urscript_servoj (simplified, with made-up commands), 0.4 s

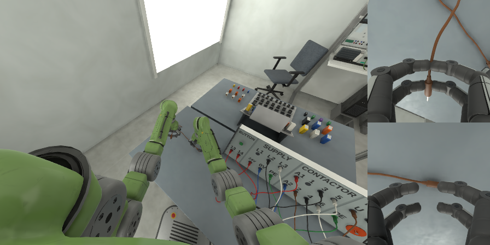R joints -27 20 23 52 140 119 -78, 536 29 893, 0 -1 -100, -42 -91 1, 25, tips 18 -21 130, 18 20 130, -18 20 130, -18 -20 131. L joints 2 -3 65 39 45 -127 141, 546 215 963, 0 0 -100, 13 -99 0, 0, tips 18 8 129, 18 -4 128, -18 -11 130, -18 12 130. Torso joints 818. Base. Head 14 50. Camera 109 20 1660, 62 16 -77, 25 -97 0
right: servoj([-0.4653, 0.3525, 0.4088, 0.9145, 2.4368, 2.0688, -1.3698])
right: rq_move(204)
right: set_thumb([0.018, -0.021, 0.130])
right: set_index([0.018, 0.020, 0.130])
right: set_middle([-0.018, 0.020, 0.130])
right: set_ring([-0.018, -0.020, 0.131])
left: servoj([0.0363, -0.0512, 1.1380, 0.6876, 0.7860, -2.2145, 2.4554])
left: rq_move(255)
left: set_thumb([0.018, 0.008, 0.129])
left: set_index([0.018, -0.004, 0.128])
left: set_middle([-0.018, -0.011, 0.130])
left: set_ring([-0.018, 0.012, 0.130])
set_torso([0.818])
set_base([0.000, 0.000, 0.0000])
set_head([0.2523, 0.8753])

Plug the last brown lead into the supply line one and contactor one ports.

right: servoj([-0.4699, 0.3735, 0.4261, 0.8296, 2.4777, 1.9890, -1.9718])
right: set_thumb([0.018, -0.022, 0.131])
right: set_index([0.018, 0.020, 0.131])
right: set_middle([-0.018, 0.020, 0.131])
right: set_ring([-0.018, -0.021, 0.131])
left: set_thumb([0.018, 0.001, 0.125])
left: set_index([0.018, 0.006, 0.122])
left: set_middle([-0.018, 0.003, 0.122])
left: set_ring([-0.018, -0.003, 0.122])
set_base([0.000, 0.000, 0.0002])
